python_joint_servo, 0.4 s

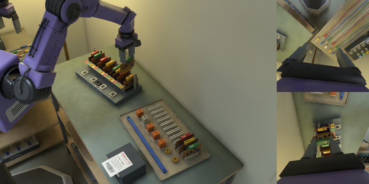R joints 149 10 -13 92 15 -65 -65, 523 -380 208, 0 0 -100, -93 37 0, 43. L joints 138 53 56 114 85 103 -161, 444 217 266, 0 0 -100, 0 100 0, 94. Torso joints 740. Base. Camera -435 -858 1018, 66 29 -69, 40 -91 0
right.servo_j([2.597, 0.176, -0.226, 1.607, 0.269, -1.134, -1.141])
right.gripper.move(0.043)
left.servo_j([2.401, 0.920, 0.978, 1.984, 1.479, 1.801, -2.805])
left.gripper.move(0.094)
torso.move(0.740)
base.move(0.000, 0.000, 0.000)

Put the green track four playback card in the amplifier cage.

right.servo_j([2.564, 0.174, -0.210, 1.609, 0.262, -1.091, -1.143])
right.gripper.move(0.030)
left.servo_j([2.400, 0.921, 0.978, 1.984, 1.479, 1.801, -2.806])
